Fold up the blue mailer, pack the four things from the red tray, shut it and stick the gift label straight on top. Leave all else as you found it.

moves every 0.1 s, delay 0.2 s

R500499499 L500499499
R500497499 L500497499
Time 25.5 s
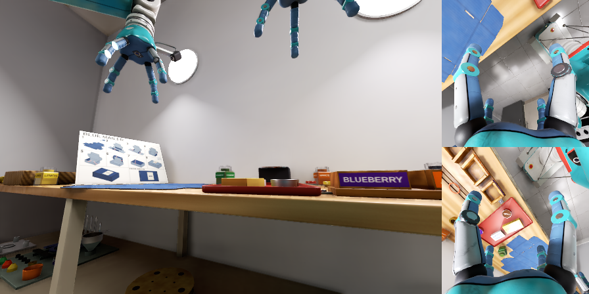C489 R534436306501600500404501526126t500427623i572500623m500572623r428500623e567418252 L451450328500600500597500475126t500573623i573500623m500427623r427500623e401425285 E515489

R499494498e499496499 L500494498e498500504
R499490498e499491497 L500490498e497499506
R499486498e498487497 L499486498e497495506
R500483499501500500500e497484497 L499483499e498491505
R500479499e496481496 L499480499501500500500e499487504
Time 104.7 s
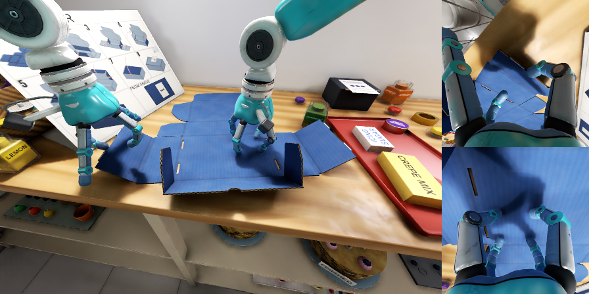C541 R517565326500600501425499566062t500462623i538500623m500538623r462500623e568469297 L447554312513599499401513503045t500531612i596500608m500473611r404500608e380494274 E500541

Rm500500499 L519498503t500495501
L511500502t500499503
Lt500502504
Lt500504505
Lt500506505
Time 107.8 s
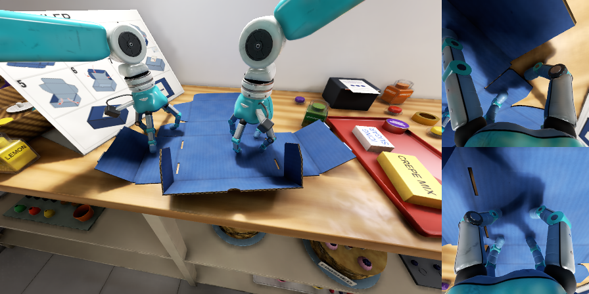C541 R516565326500600500425500566062t500463623i538500623m500538623r463500623e567469297 L458567344515599501401515494040t500527611i596500608m500473611r404500608e407500287 E500541

Ri511500502r489500502 L506501501
L506501501
L505501501
Rt500501500 L506501501
L507501501
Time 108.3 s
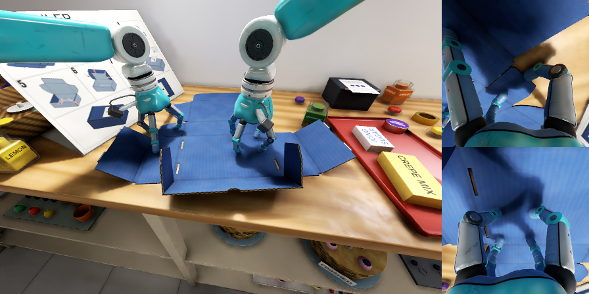C541 R516565326500600500425499566063t500462623i538500623m500538624r462500624e567469297 L459567344514599501401514494040t500527611i596500608m500473611r404500608e409500287 E500541

Rr490500501 L499500501500500500500
Lt500497501
Lt500497500
hold
Ri512500501m500500499
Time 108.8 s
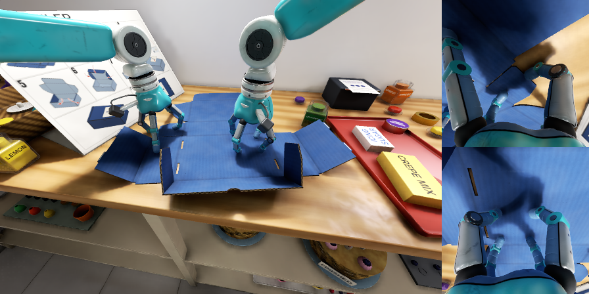C541 R516565326500600500425499566062t500462623i538500623m500538624r462500623e567469297 L460567344513599501401514494041t500527611i596500608m500473611r404500608e409500287 E500541

L502496501
Rm500499499 L505489501
L508483502
L509481502
Rm500500501 L511481502
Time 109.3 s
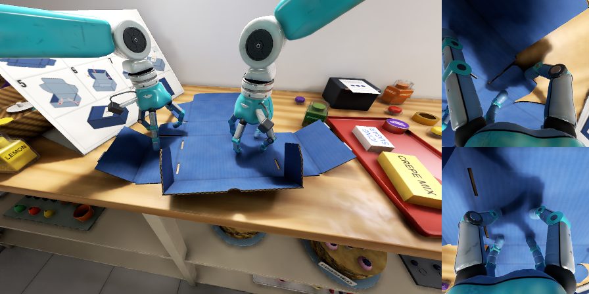C541 R517565326500600500425500566062t500462623i538500623m500538623r462500623e567469297 L460564344514599501401514494042t500529613i596500608m500473611r404500608e409499287 E500541

L513483502t500494497
Rt500499500 L516484502t500493497
Ri512500502 L518486503t500492497
L520489503t500492497
Rm500501500r491500502 L522492503500501500500t500492498
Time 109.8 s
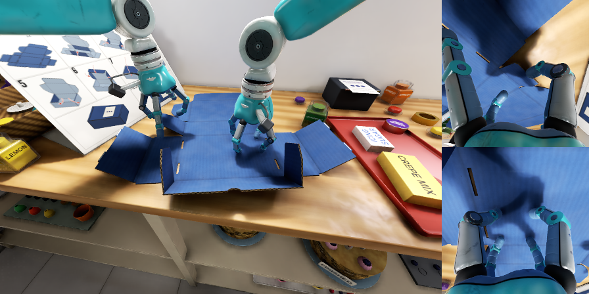C541 R517565326500600500425500566061t500462623i538500623m500537623r462500623e567469297 L465555344513599501401513493044t500530612i596500608m500473611r404500608e410495290 E500541

L522498503500501501500
R502514498 L521504503499500502500
L520508502499500500500t500501503
L519511502500500498500t500504505
L519513503500500495500t500507508
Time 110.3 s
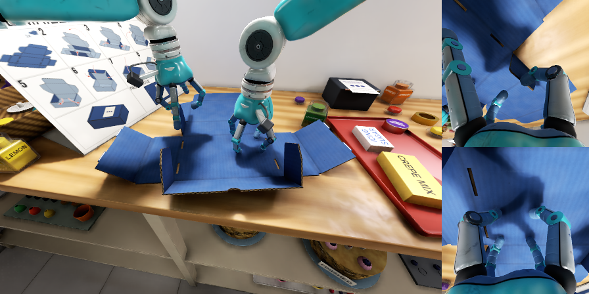C541 R516565326500600501425499566062t500462623i538500623m500538623r462500623e567469297 L476551345511599501401511494032t500519605i596500608m500473611r404500608e419493292 E500541

L522510503500500491500t500507506
L524508503501500489500t500506504
R501513498 L523512503501500488500
L519517502500500490500
L514518502t500501500
